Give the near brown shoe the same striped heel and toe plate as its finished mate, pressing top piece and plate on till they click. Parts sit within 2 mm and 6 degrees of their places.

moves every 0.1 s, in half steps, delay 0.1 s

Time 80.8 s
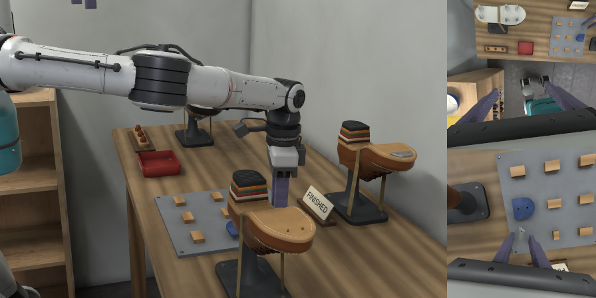C520 R529631490500600500500500600039e477545438 L417530571500600500547500412128e353481607

R500522500
R500520500500502500461
R500512500
R500504500
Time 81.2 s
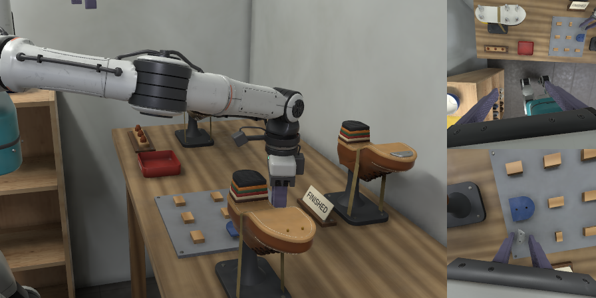C520 R529635490500600500503500600039e477547439 L417530571500600500547500412128e353481607

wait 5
R500504500
hold
hold
R500488500
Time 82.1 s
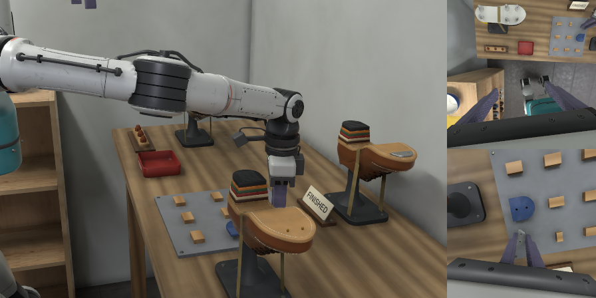C520 R529635490500600500503500600022e477547440 L417530571500600500547500412128e353481607

R499468498500504500500
R499436492500524500500
R498414488501546502500
R498400482501566502500
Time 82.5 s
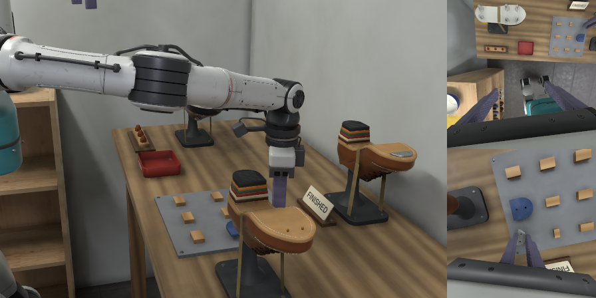C520 R529625488500600500516500599022e477541436 L417530571500600500547500412128e353481607

R498394475501578502500e492448469
R496398470500582500500e492448471
R495406466501584502500
R496418457501584502500
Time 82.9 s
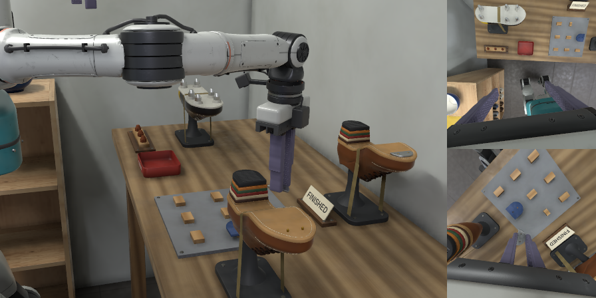C520 R528603483500600500568500574022e475531428 L417530571500600500547500412128e353480607

R496428449501582502500
R495442441498582501500
R494452430498584501500
R493464420500584500500
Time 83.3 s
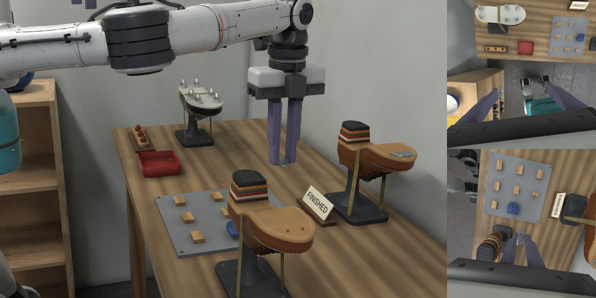C520 R527588471500600500598500519022e471526419 L417530571500600500547500412128e353481607

R493476414501582502500
R491490404501582502500
R491498398500584500500e463504439
R489504392500584500500
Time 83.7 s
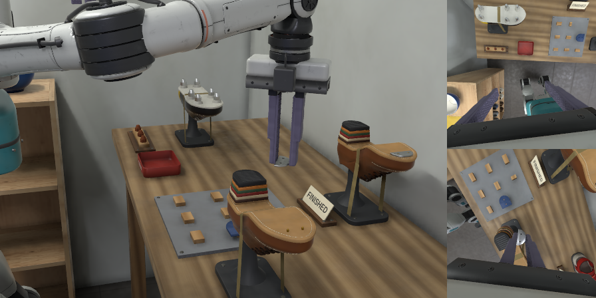C520 R526583451500600500590500457022e464527405 L417530571500600500547500412128e353481607

R489506392498582501500
R489508396498576501500
R491506408500570500500
R494504432500552500500
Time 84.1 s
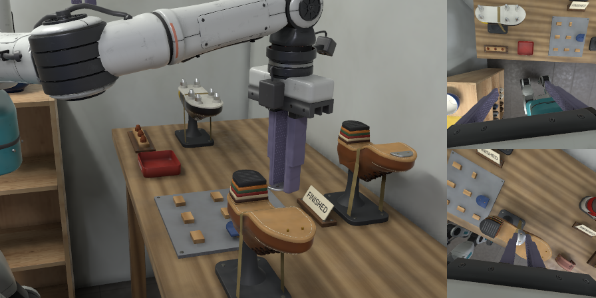C520 R523585427500600500549500413022e455530395 L417530571500600500547500412128e353481607

R497502459498530501500
R498500482498514501500
R500500494
hold
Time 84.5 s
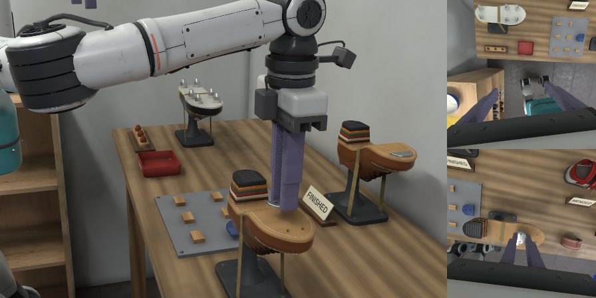C520 R522585420500600500530500405022e453531393 L417530571500600500547500412128e353481607

hold
hold
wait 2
R503500491
R506500479
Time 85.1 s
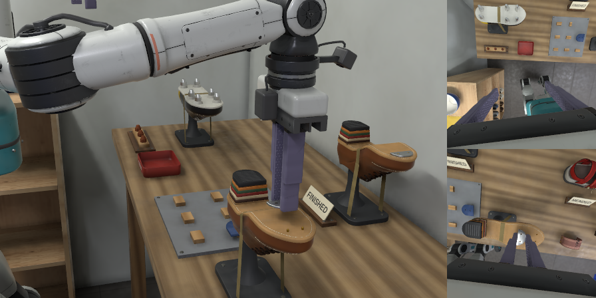C520 R523585419500600500530500405022e454531393 L417530571500600500547500412128e353481607

R509502463
R512502454
R511504458
R509508470
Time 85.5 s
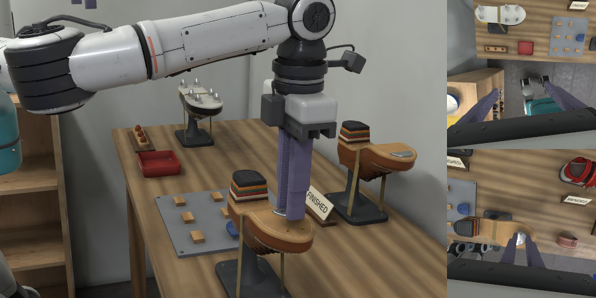C520 R525585411500600501530501405022e453532393 L417530571500600500547500412128e353481607

R505512484
R500512494
R499512498
R500510500
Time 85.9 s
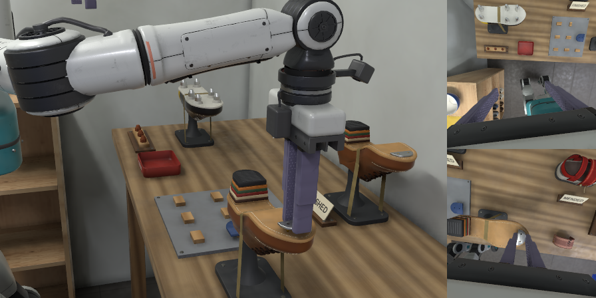C520 R526588408500600500530500405022e453532392 L417530571500600500547500412128e353481607

R501508502
R500508500
hold
hold
